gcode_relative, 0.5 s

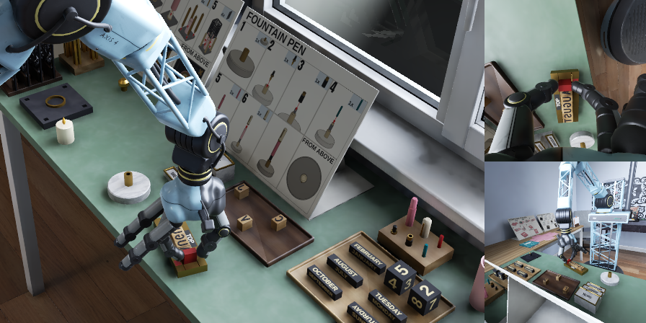R 686 -56 48, -4 1 -100, -93 38 4, 22, tips 0 -25 176, 30 125 156, 0 21 178, -30 125 156. Camera 65 -954 1113, 50 61 -62, 79 -61 4

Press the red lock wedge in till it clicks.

G91 G1 X0.0 Y0.0 Z0.0 A0.0 B0.0 C0.0 S35.6
M100 (thumb) 0.0 -2.9 0.4
M100 (middle) 0.0 7.6 1.6
